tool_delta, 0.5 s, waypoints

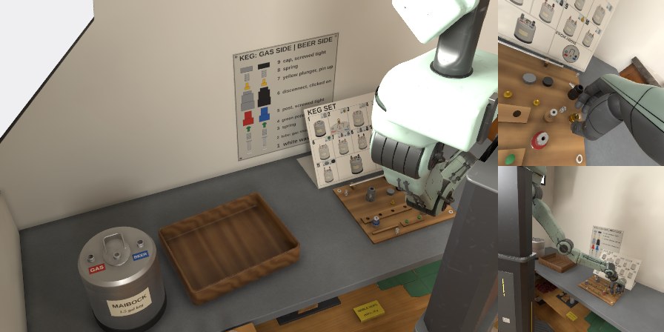R 627 1302 1410, 0 100 0, 7 0 100, 29, tips 20 32 149, 31 80 150, 8 80 150, -14 48 80. Base. Camera 2115, -2 64 77, 100 3 0

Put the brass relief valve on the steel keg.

R500500519500500500501t500500501i500501500m500501500r500500500 B500500500
